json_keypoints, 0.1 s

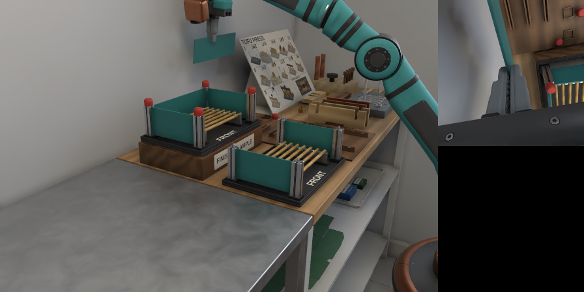R 865 363 287, 9 2 -100, -97 -21 -9, 2. Base. Camera -117 1295 439, 67 -65 -36, -70 -71 -1
{"arm": {"points": [853.8, 361.1, 406.5, 875.6, 365.8, 288.1, 854.2, 361.2, 286.0]}, "base": [0.0, 0.0, 0.000]}

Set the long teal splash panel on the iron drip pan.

{"arm": {"points": [800.1, 391.7, 422.3, 818.8, 395.7, 303.4, 799.3, 391.5, 301.9]}}
